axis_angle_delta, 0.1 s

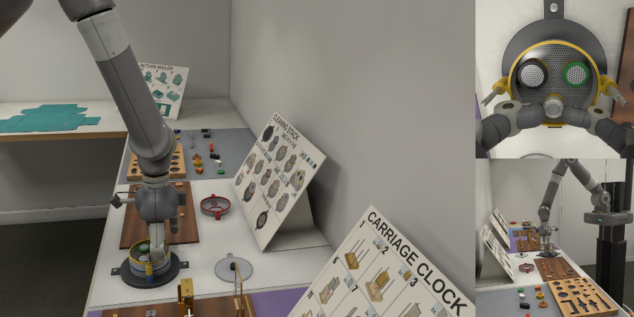R 475 -162 55, 0 0 -100, 45 89 0, 16, tips 0 -22 158, 30 95 177, 0 18 160, -30 94 176. Base. Camera 188 -901 613, 52 76 -38, 83 -56 2

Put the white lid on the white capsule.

position: 0.0 0.0 0.0; gripper: 2.2; thumb: 0.0 -0.2 0.0; index: 0.0 0.5 -0.2; middle: 0.0 0.2 0.0; ring: 0.0 0.5 -0.3
base: 0.0 0.0 0.0
